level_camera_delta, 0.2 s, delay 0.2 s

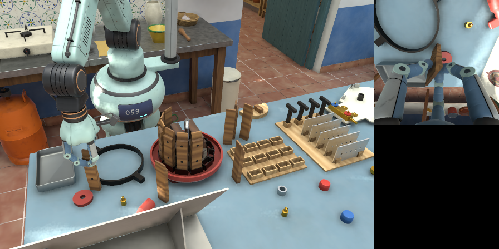R -270 567 605, 0 100 2, -16 2 -99, 10, tips 0 -16 146, 6 9 143, -6 9 143. Base. Camera 687, 0 59 81, 100 -1 0

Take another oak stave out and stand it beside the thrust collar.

R500502500500500500519t500491500i513503502m488503502 B500500500
